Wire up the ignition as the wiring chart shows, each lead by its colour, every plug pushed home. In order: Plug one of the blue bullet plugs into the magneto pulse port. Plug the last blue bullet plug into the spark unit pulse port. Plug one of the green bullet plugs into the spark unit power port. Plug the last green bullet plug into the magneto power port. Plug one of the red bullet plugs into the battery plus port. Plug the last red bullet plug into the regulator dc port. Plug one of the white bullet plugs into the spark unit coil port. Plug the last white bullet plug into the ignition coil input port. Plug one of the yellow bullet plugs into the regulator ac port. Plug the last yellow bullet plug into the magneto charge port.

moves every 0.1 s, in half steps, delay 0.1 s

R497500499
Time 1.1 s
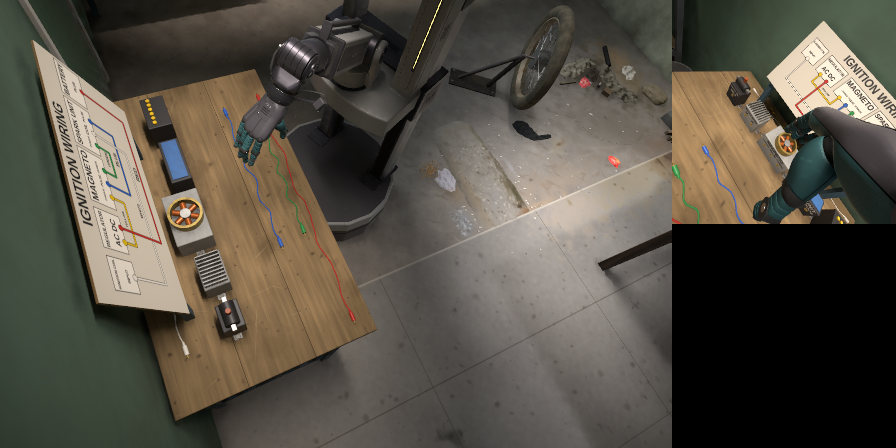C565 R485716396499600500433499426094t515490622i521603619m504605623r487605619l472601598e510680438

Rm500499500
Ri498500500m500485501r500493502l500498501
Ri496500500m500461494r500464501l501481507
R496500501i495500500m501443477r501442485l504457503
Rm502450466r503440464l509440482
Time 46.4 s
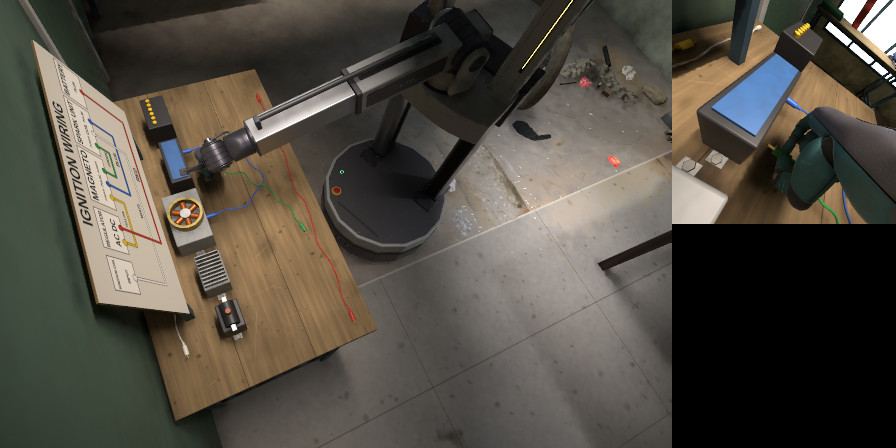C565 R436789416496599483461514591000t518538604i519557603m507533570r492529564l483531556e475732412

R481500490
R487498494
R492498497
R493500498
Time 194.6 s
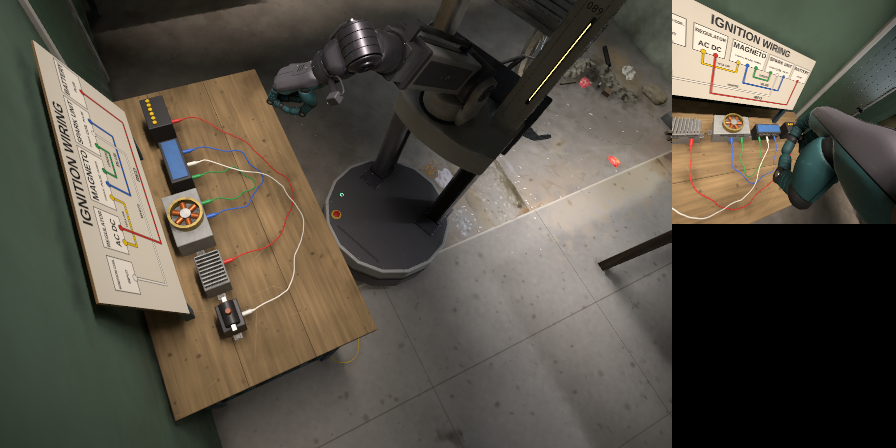C565 R498682396497600491404499526000t517541602i521552600m507533575r492530568l483530560e546647404

R511510485499490496500t501509494i502494495m500499498l500500499
R523520472496476491500t500498501i500503500m500500505r499500503l500500504
R531528463495466487500t500489503i499513504m500502507r499501508l500501509
R531530458497462486500t500488503i499515505m500501506r499501505l500501507
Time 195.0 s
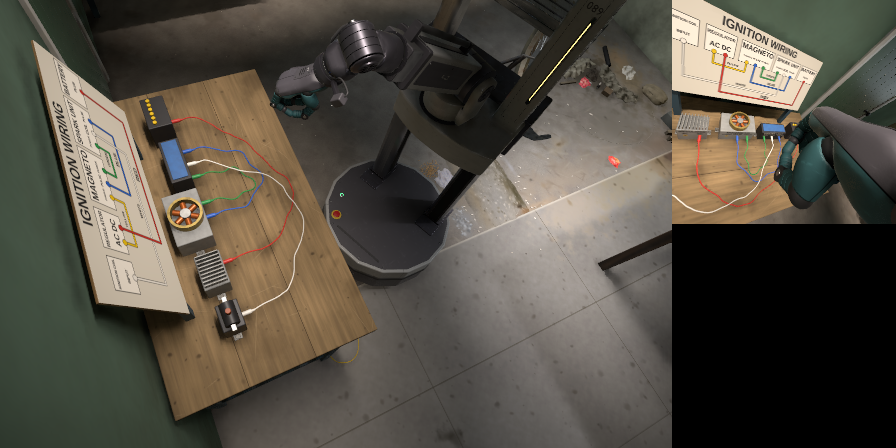C565 R501683394500600490402502519000t517542601i520552600m507532575r492529568l483530560e547648405

R530530456497462486500t500490504i499511504m500501506r500501503
R532528454498462484500t500496501i499504501m499503507r500501503l500501502
R534528455498462484500i499500500l500501502
R534530455499462485500t500501499i499499500m500502503l500501502
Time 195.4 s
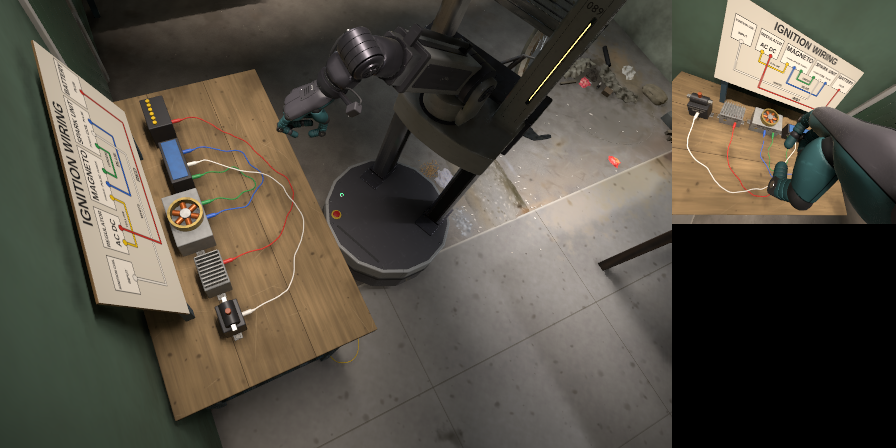C565 R507688387511599490401511495005t517531605i519566604m507534582r491531575l482531566e547651404

R535534457499462487500r500500502l500501502
R533536457499462487500i500499500m500500501r500500501l500501502
R534536459498462488500
R536538460498462488500t500501500l500500501
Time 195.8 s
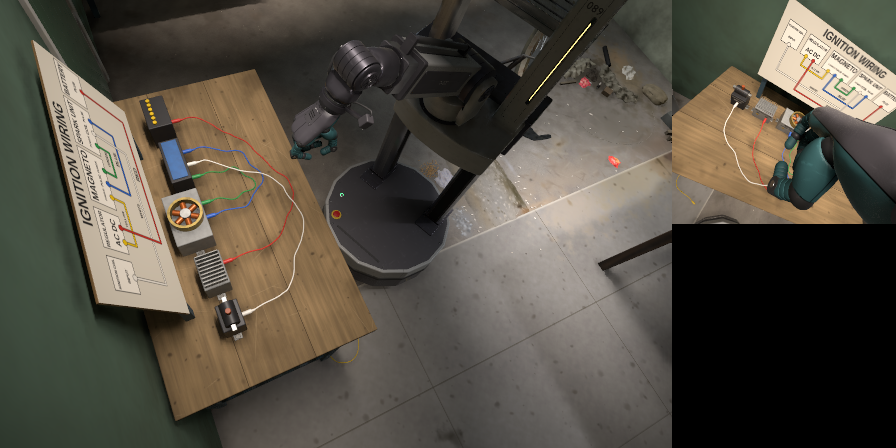C565 R514694379523597495407520469005t517531604i518566604m506536586r491531578l482532569e546654401

R537542462499462487500l500500501
R537544462499462487500
R538544464498462490500
R538546466499460492500
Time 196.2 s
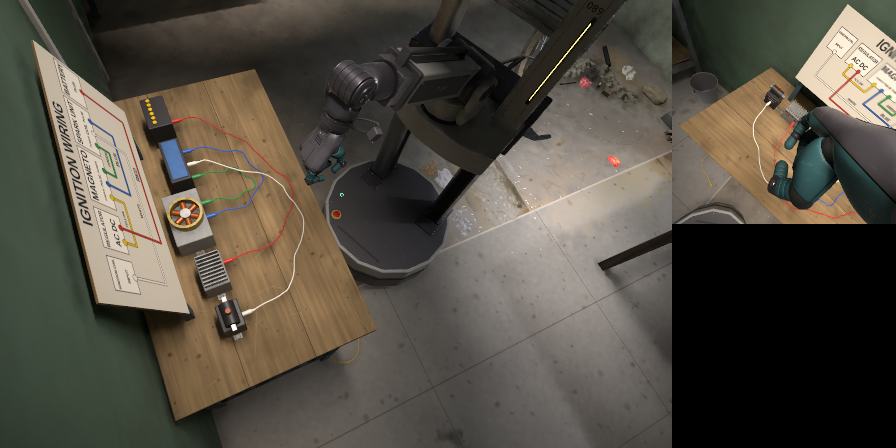C565 R523703371532595503423528442004t517532604i518565604m506536587r491531578l482532570e545660398

R539548468501460491500
R540550470503462490500
R542552469503462490500
R546552470502462493500
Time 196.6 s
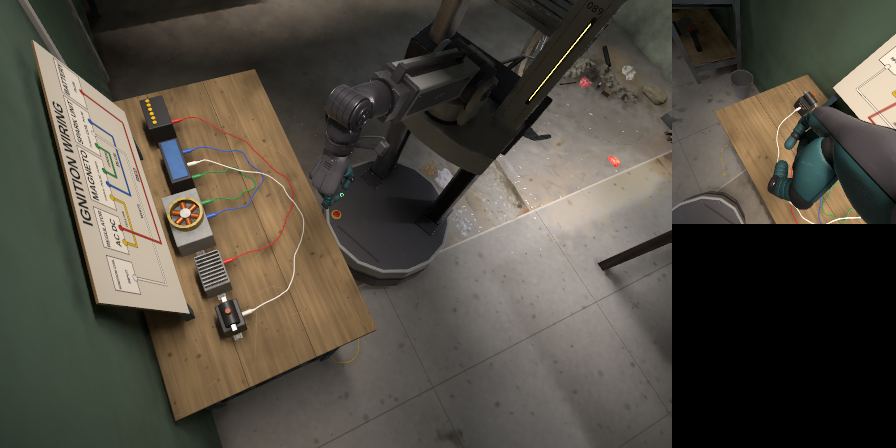C565 R531712365536592513444533424004t517532604i518565604m506536587r491531578l482532570e545668393

R550556468502462495500
R552560467503462497500
R550564468502460499500
R549568471502460499500
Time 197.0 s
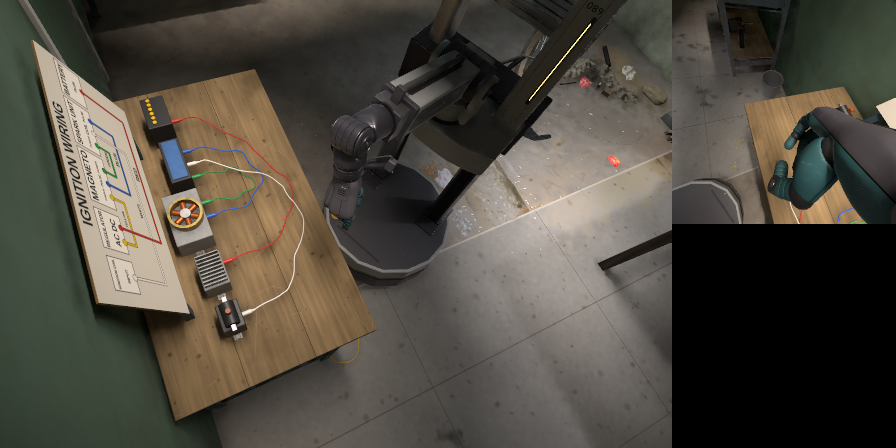C565 R540722360535591524466536413004t517532604i518565604m506536587r491531578l482532570e548677385

R547570471502462499500
R546572474502462499500
R548572475500462500500
R552572474498460501500
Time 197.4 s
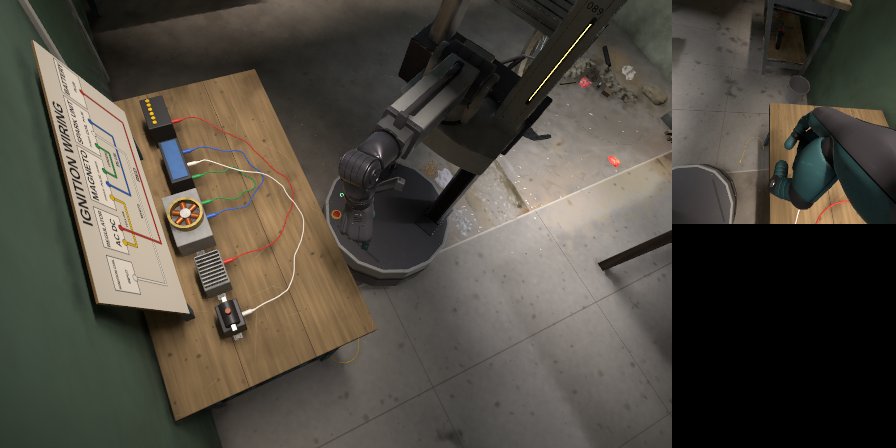C565 R551737354525590535495538408004t517532604i518565604m506536587r491531578l482532570e553688378

R555574475498460501500
R555576477497462499500
R553580482496462500500
R551586487495462498500
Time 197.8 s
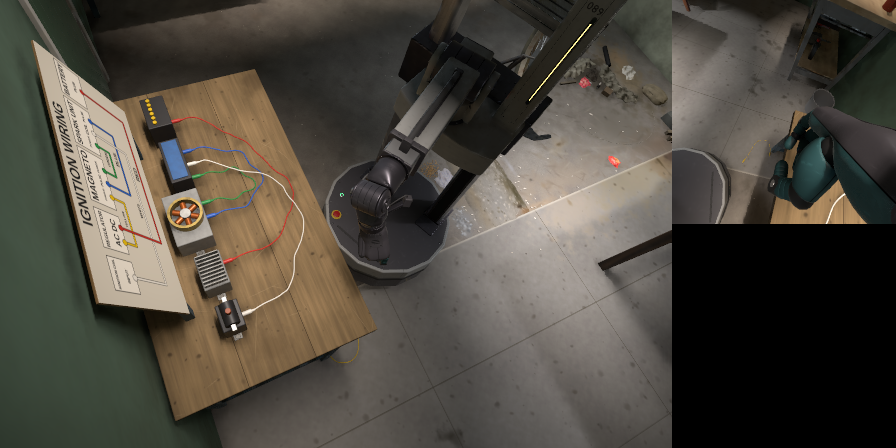C565 R562752350514590541522537410004t517532604i518565604m506536587r491531578l482532570e560700371

R547588489494462496500
R544586487493462494500
R543582488493462492500
R543580490495462491500
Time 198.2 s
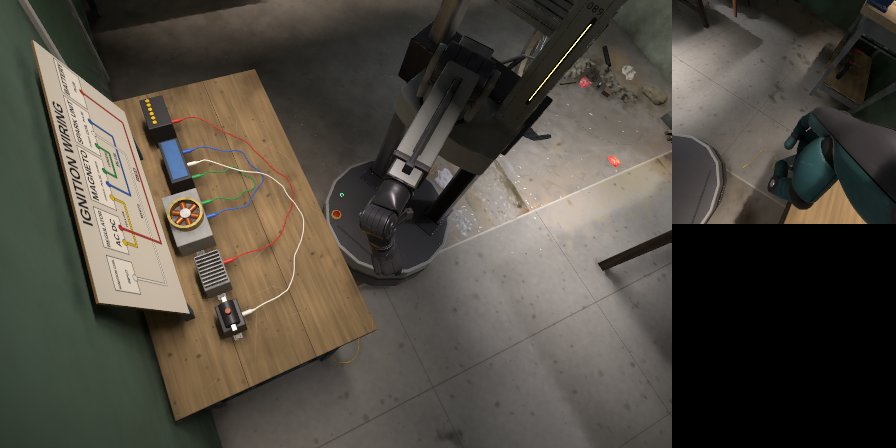C565 R572770348505592540547533418004t517532604i518565604m506536587r491531578l482532570e566715367

R544580492499462492500
R545582494500462494500
R544586498500462496500
R544592503499462496500
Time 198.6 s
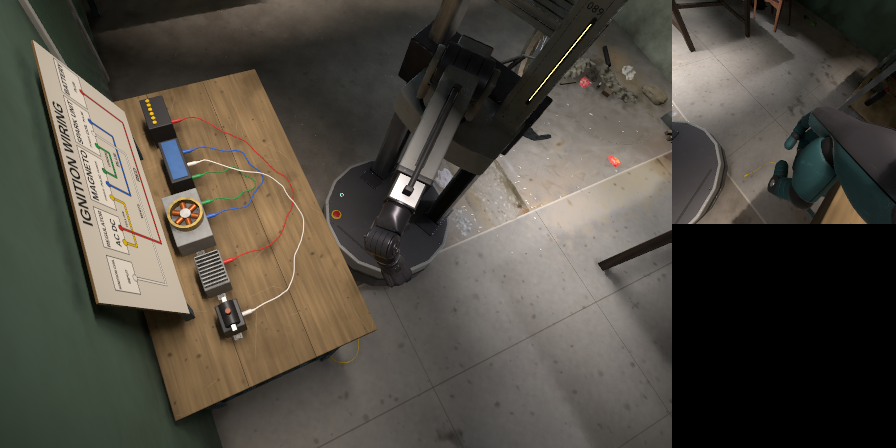C565 R581787346498592539570529435004t517532604i518565604m506536587r491531578l482532570e571730361

R544598509497462497500
R544604515493464498500
R543606522493464498500
R540606527493466498500
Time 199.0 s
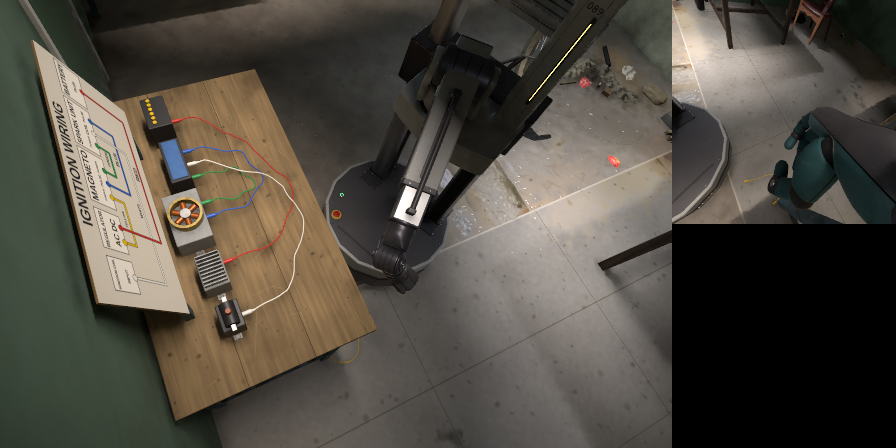C565 R590807348490593536586527456004t517532604i518565604m506536587r491531578l482532570e579746358

R536606527493466494500
R538606526493468492500
R538606522493470488500
R539602517494470483500
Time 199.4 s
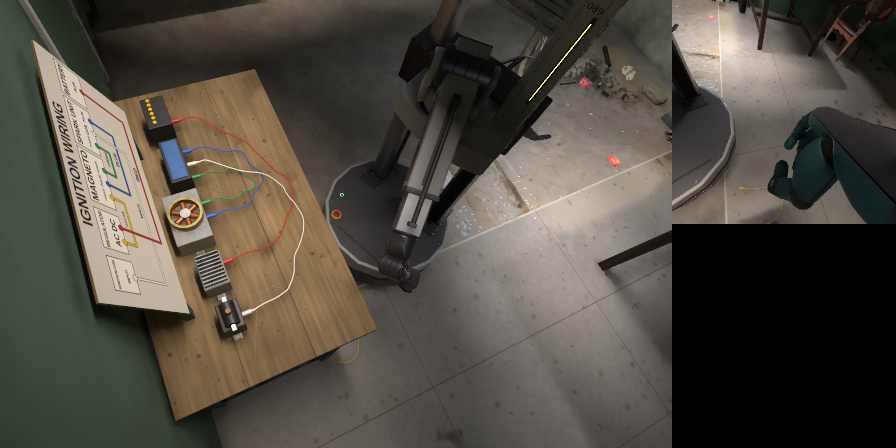C565 R597826353485595529594523475004t517532604i518565604m506536587r491531578l482532570e586765360

R536590510495474481500
R532574505495480482500
R520548503498488488500
R509522501
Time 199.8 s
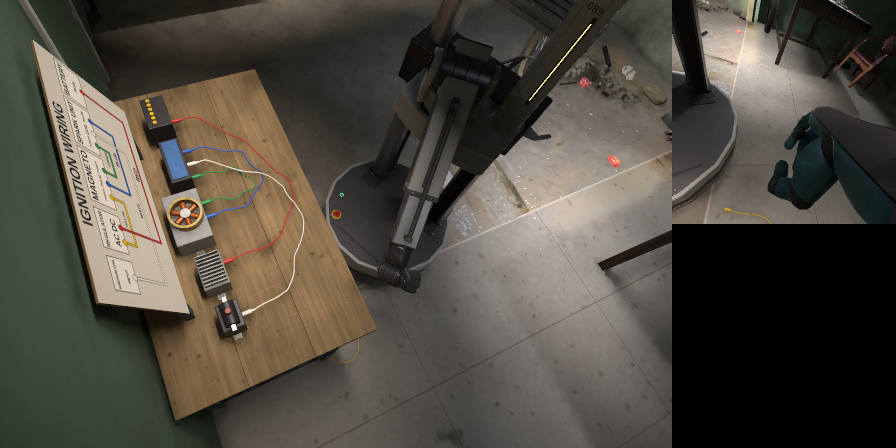C565 R606847357491597522599510495004t517532604i518565604m506536587r491531578l482532570e588783360

hold
hold
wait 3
R500504500
hold
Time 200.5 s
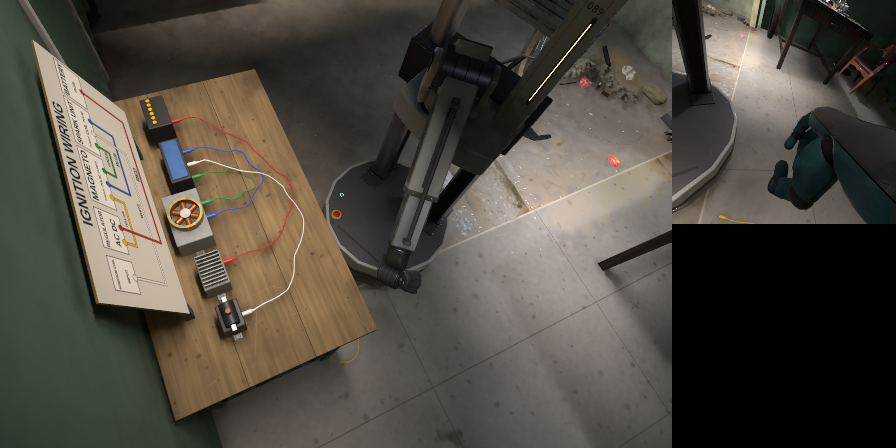C565 R607850357493598521600508497004t517532604i518565604m506536587r491531578l482532570e589786360

hold
hold
R501506497
R501510497e494496519
R499516498
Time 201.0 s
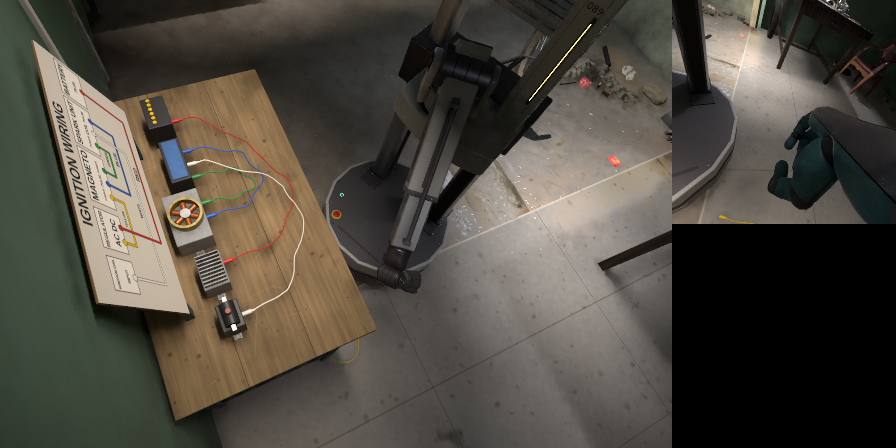C565 R607850357493598521600508497004t517532604i518565604m506536587r491531578l482532570e589786360

R499524498e494510519
R499530498e497516520
R501538497e496524519
R501542497e496528519
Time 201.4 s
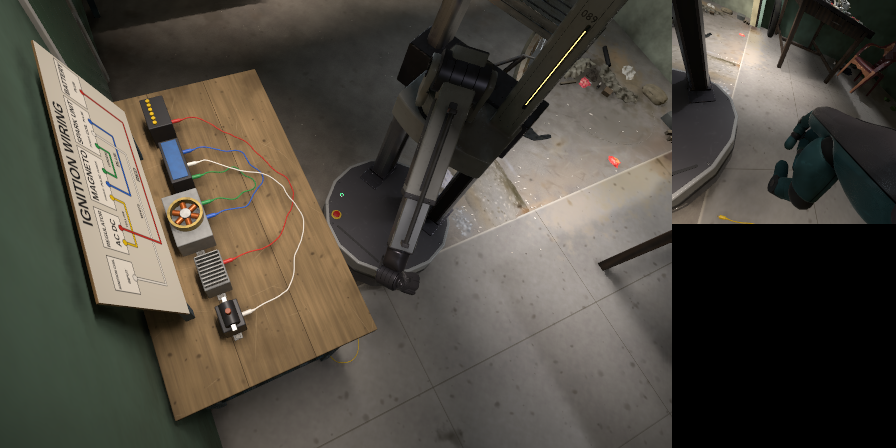C565 R607855357493598521600508497004t517532604i518565604m506536587r491531578l482532570e588790360

R500550500e494536519
R500554500e494540519
R499560498e496544517
R501562497e496548517
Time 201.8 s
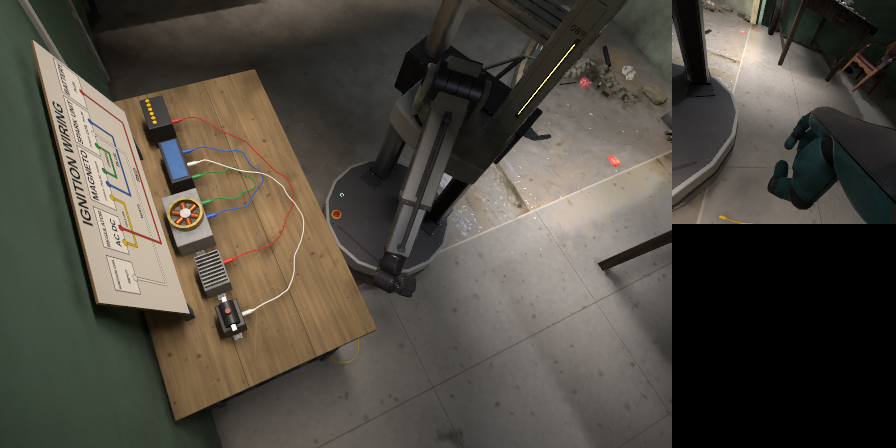C565 R607864357493598521600508497004t517532604i518565604m506536587r491531578l482532570e588800360

R499558498e496542517
R499554498e496538517
R499550498e496536517
R502548499e496534519
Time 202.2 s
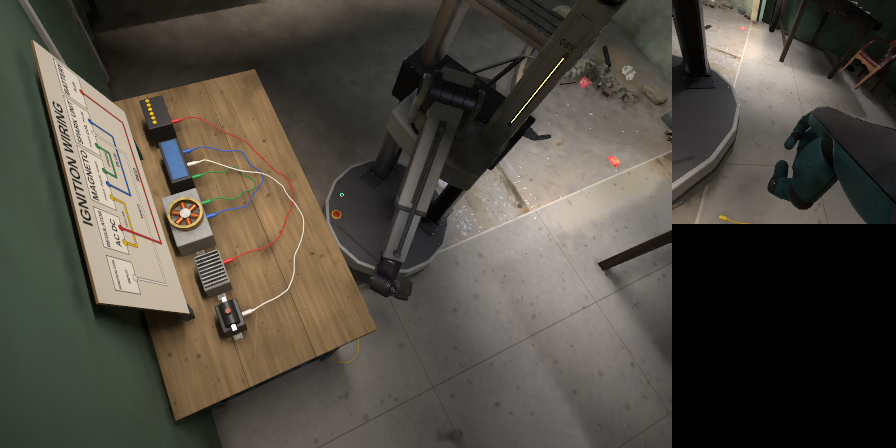C565 R607877357493597521600508497004t517532604i518565604m506536587r491531578l482532570e588811360

R502548499e496534517
R499548498e496534517
R499550498e495536515
R499552498e495536515
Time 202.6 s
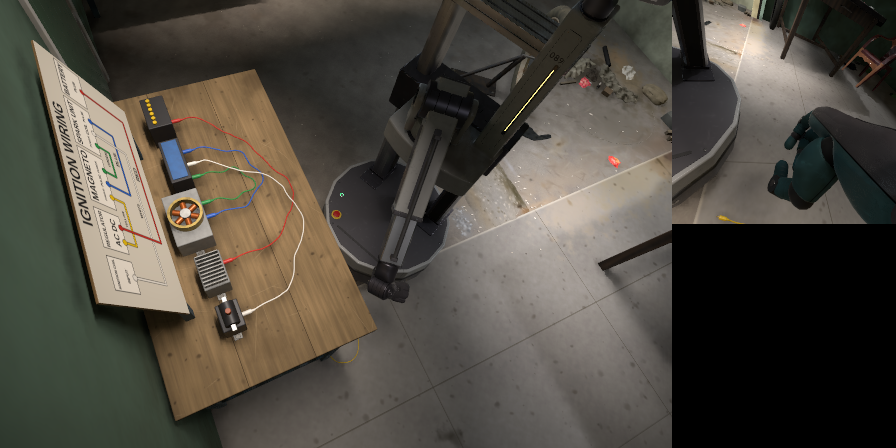C565 R607886357493598521600508497004t517532604i518565604m506536587r491531578l482532570e588821360

R501548497e498534516
R501544497e498530516
R500540500e498526516
R500546500e496532517
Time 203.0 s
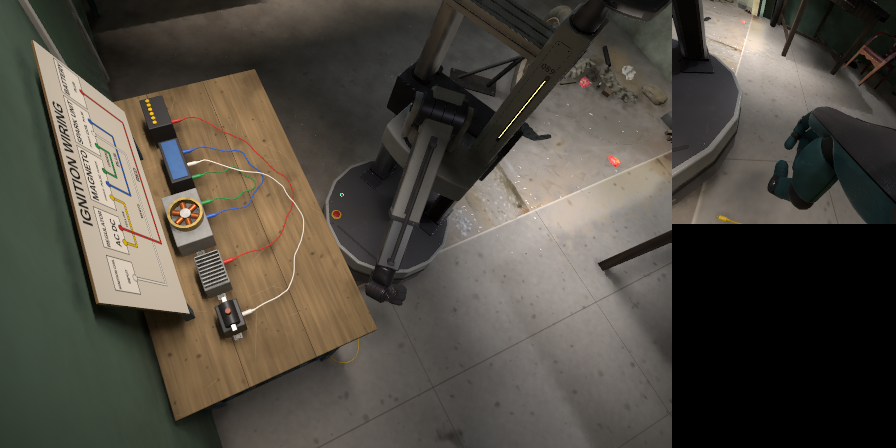C565 R607895357493597521600508497004t517532604i518565604m506536587r491531578l482532570e588830360

R499550498e495536515
R501552497e497538514
R499548498e497534514
R500550500e497536514
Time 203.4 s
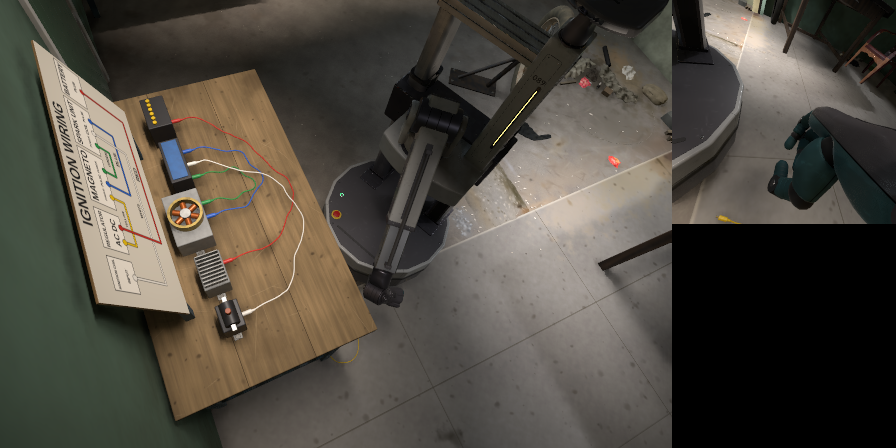C565 R607904357493598521600508497004t517532604i518565604m506536587r491531578l482532570e588839360

R500550500e497536514
R502552499e497538514
R501550497e496536512
R499550498e496536512
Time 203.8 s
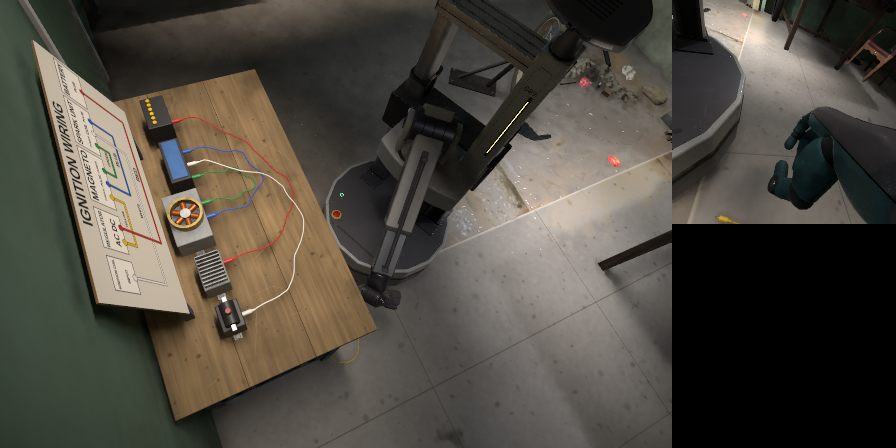C565 R607915357493598521600508497004t517532604i518565604m506536587r491531578l482532570e588849360

R499552498e496538512
R500552500e494536513
R500550500e497536514
R500550500e496536512
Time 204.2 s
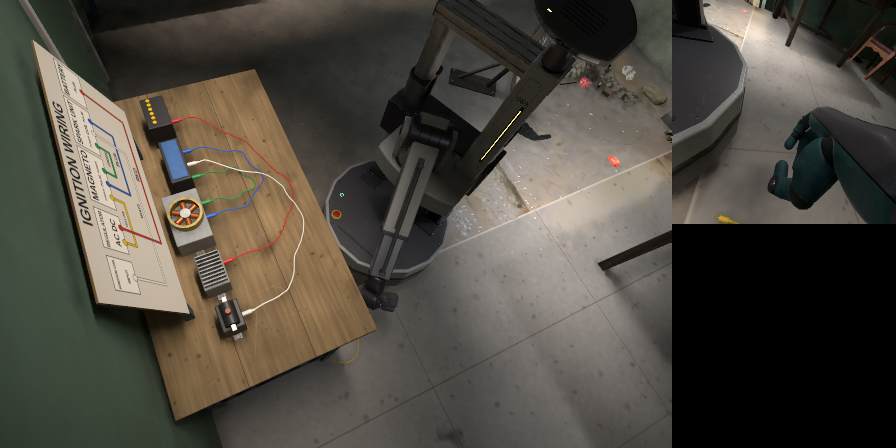C565 R607925357493597521600508497004t517532604i518565604m506536587r491531578l482532570e588859360

R501550497e496536512
R501550497e498538511
R500550500e496536512
R500552500e496538512
